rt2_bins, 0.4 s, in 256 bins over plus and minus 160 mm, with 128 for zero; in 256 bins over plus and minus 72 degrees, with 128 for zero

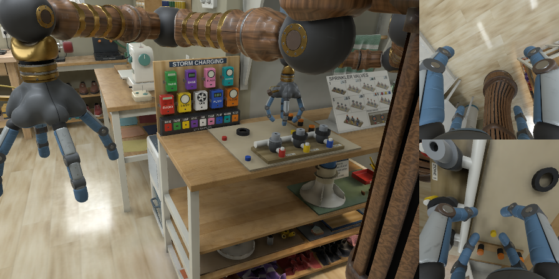R 594 -422 118, -1 0 -100, 65 -76 -1, 76, tips 0 -48 179, 48 0 178, 0 48 179, -48 1 179. L 376 624 327, -1 0 -100, 100 -1 -1, 195, tips 0 110 179, 110 0 179, 0 -110 179, -110 0 179. Camera -231 768 639, 68 -60 -41, -66 -75 0

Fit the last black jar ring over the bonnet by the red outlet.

0 193 162 107 128 128 193 156 128 128 128 128 128 128 128 128 128 128 128 128 128 128 128 128 128 128 0 128 128 128 128 128 128 128 128 128 128 128 128
